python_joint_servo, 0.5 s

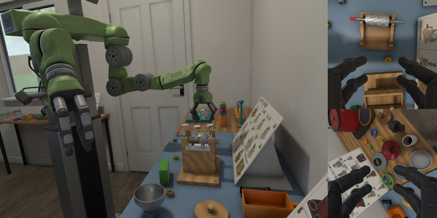R joints 29 -22 87 72 136 126 -44, 509 -430 325, 52 -27 -81, -71 39 -59, 38, tips 18 -27 147, 18 27 146, -18 27 146, -18 -27 146. L joints 9 -11 96 19 126 132 -50, 516 294 177, -1 11 -99, 99 15 0, 51, tips 19 34 146, 18 -34 147, -18 -34 146, -18 34 147. Torso joints 742. Base. Camera 862 -671 466, -50 84 -21, 86 50 -8
right.servo_j([0.504, -0.388, 1.511, 1.264, 2.381, 2.194, -0.775])
right.gripper.move(0.038)
right.move_thumb(0.018, -0.027, 0.147)
right.move_index(0.018, 0.027, 0.146)
right.move_middle(-0.018, 0.027, 0.146)
right.move_ring(-0.018, -0.027, 0.146)
left.servo_j([0.159, -0.192, 1.684, 0.336, 2.194, 2.295, -0.874])
left.gripper.move(0.051)
left.move_thumb(0.019, 0.034, 0.146)
left.move_index(0.018, -0.034, 0.147)
left.move_middle(-0.018, -0.034, 0.146)
left.move_ring(-0.018, 0.034, 0.147)
torso.move(0.742)
base.move(0.000, 0.000, 0.000)

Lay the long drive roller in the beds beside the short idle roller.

left.servo_j([0.256, -0.245, 1.686, 0.304, 2.266, 2.145, -1.642])
left.move_thumb(0.019, 0.033, 0.147)
left.move_middle(-0.018, -0.034, 0.147)
